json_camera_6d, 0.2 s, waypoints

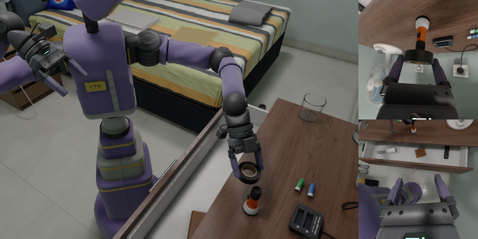R -258 -91 647, 70 66 26, -34 64 -69, 68. L 186 133 719, 22 97 8, 93 -24 27, 61. Camera 873, 0 -74 -68
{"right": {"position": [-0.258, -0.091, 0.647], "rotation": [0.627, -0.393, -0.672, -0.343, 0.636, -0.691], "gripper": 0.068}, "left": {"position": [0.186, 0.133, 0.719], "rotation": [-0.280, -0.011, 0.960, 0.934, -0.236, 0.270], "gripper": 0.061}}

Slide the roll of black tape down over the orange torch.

{"right": {"position": [-0.258, -0.091, 0.647], "rotation": [0.627, -0.394, -0.672, -0.342, 0.636, -0.692], "gripper": 0.068}, "left": {"position": [0.186, 0.134, 0.719], "rotation": [-0.280, -0.010, 0.960, 0.933, -0.238, 0.269], "gripper": 0.051}}
